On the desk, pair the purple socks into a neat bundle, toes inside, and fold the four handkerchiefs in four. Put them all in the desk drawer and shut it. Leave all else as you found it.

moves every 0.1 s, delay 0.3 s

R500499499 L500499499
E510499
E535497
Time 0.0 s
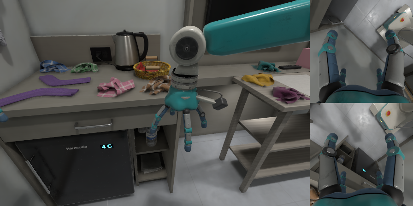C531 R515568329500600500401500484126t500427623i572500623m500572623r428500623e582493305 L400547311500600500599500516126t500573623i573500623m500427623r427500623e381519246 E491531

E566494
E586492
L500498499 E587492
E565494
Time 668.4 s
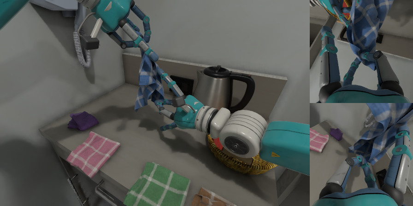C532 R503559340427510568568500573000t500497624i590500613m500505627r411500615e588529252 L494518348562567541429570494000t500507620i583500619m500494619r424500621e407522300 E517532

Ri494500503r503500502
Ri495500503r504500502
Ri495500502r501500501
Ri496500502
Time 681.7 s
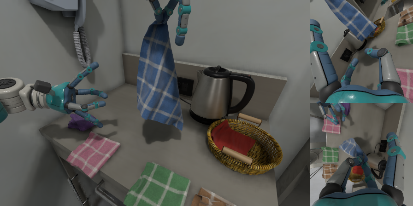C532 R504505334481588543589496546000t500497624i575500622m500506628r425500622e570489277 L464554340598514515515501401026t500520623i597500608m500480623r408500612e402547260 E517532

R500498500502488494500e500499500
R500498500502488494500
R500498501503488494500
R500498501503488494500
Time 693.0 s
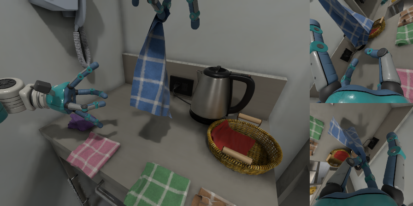C532 R505504339506589545564461567000t500497624i575500622m500506627r425500622e561476279 L464554340598514515515501401026t500520623i597500608m500480623r408500612e402547260 E517532

R500498499501507502500
R500498499501505502500
R501499499500503501500
R500499499
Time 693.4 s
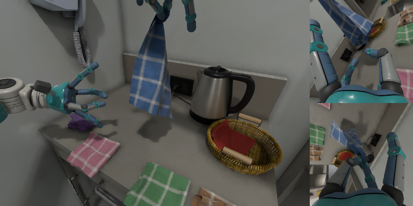C532 R505504339509589544575465556000t500497624i575500622m500505627r425500622e559476279 L464554340598514515515501401026t500520623i597500608m500480623r408500612e401547260 E517532

hold
hold
hold
hold
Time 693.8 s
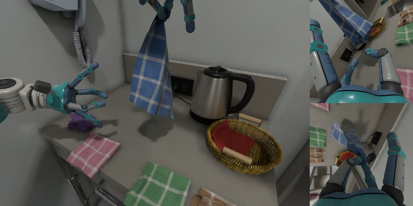C532 R505504339510589544578466552000t500497624i575500622m500506627r425500622e559477279 L464554340598514515515501401026t500520623i597500608m500480623r408500612e402547260 E517532

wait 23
L503497499500502500500
L506495498499504499500
L508494497499506498500
L510494497500507498500
L512493497500508498500
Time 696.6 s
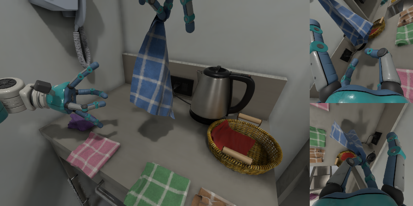C532 R505504339510589544578466552000t500497624i575500622m500506627r425500622e559476279 L465554340598514514514501401026t500520623i597500608m500480623r408500612e402547261 E517532

L514493496500509498500
L514495496500510498500
L515496496500510498500
L515497497500507499500
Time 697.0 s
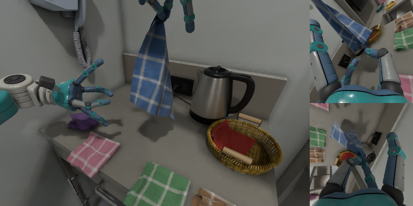C532 R505504339510589544578466552000t500497624i575500622m500506627r425500622e559476279 L469552339599511503503500400026t500520623i597500608m500480623r408500612e404546265 E517532

L515499497500504499500
L514499496500503499500
L515499497
L514500497500502500500
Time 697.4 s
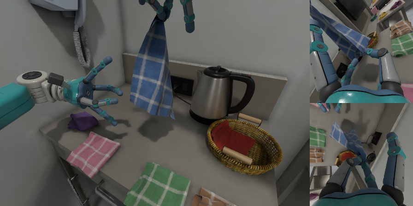C532 R505504339510589544578466552000t500497624i575500622m500506627r425500622e559476279 L476550337599509490490500401026t500520623i597500608m500480623r408500612e407545271 E517532

L513500498500503500500
L510500498
L507500498500501499500
L504499499
